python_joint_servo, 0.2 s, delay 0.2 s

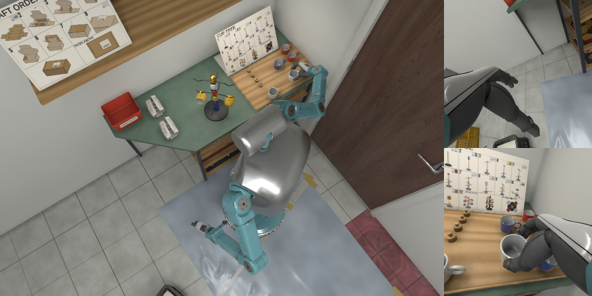R joints -32 33 72 63 85 -56 -22, 114 -736 884, 42 23 -88, 53 -85 3, 51, tips 15 13 124, 24 79 125, 7 78 125. L joints -46 33 1 108 6 -21 27, 189 360 734, 0 0 -100, -100 0 0, 96, tips 15 12 123, 21 -106 124, 4 -106 125. Torso joints 389. Base. Camera -56 476 2586, 19 -31 -93, -89 -46 -3
right.servo_j([-0.565, 0.580, 1.260, 1.096, 1.487, -0.986, -0.380])
right.gripper.move(0.051)
right.move_thumb(0.015, 0.013, 0.124)
right.move_index(0.024, 0.079, 0.125)
right.move_middle(0.007, 0.078, 0.125)
left.servo_j([-0.806, 0.574, 0.014, 1.894, 0.112, -0.368, 0.468])
left.gripper.move(0.096)
left.move_thumb(0.015, 0.012, 0.123)
left.move_index(0.021, -0.106, 0.124)
left.move_middle(0.004, -0.106, 0.125)
torso.move(0.389)
base.move(0.000, 0.000, 0.000)

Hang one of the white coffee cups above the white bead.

right.servo_j([-0.635, 0.439, 1.235, 1.564, 1.289, -0.850, -0.228])
right.gripper.move(0.036)
right.move_thumb(0.016, 0.030, 0.122)
right.move_index(0.023, 0.071, 0.124)
right.move_middle(0.007, 0.070, 0.123)
